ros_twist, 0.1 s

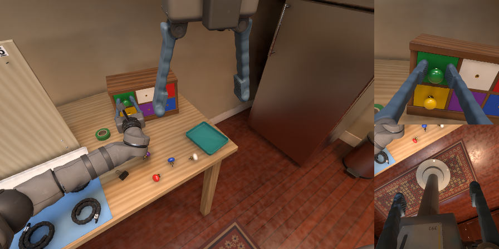R 327 -94 1255, 0 0 -100, 5 -100 0, 124. L 761 98 959, 99 15 -1, 15 -99 0, 34. Camera 100 -18 1430, 70 -16 -70, -22 -98 0

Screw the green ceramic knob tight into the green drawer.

right_twist: {linear: {x: 0.000, y: 0.000, z: 0.000}, angular: {x: 0.00, y: 0.00, z: 0.00}}
right_gripper: {position: 0.124}
left_twist: {linear: {x: 0.000, y: 0.001, z: -0.026}, angular: {x: 0.00, y: 0.00, z: -0.04}}
left_gripper: {position: 0.034}
